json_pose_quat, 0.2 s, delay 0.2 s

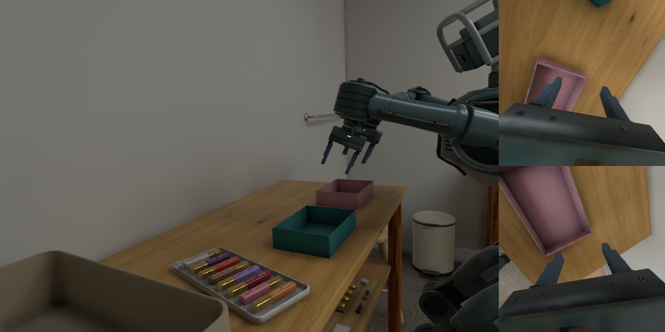R 445 -160 928, 40 4 -92, 90 -20 39, 72. L 458 53 926, 40 11 -91, 90 16 41, 72. Base. Camera 151 1135 1113, 50 -85 -15, -86 -50 -7
{"right": {"position": [0.445, -0.160, 0.928], "rotation": [0.115, 0.756, 0.622, 0.171], "gripper": 0.072}, "left": {"position": [0.458, 0.053, 0.926], "rotation": [0.121, 0.627, 0.750, 0.172], "gripper": 0.072}, "base": [0.000, 0.000, 0.000]}

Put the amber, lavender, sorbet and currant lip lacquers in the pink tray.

{"right": {"position": [0.417, -0.252, 0.938], "rotation": [0.130, 0.753, 0.626, 0.152]}, "left": {"position": [0.457, 0.168, 0.926], "rotation": [0.165, 0.411, 0.881, 0.169]}}
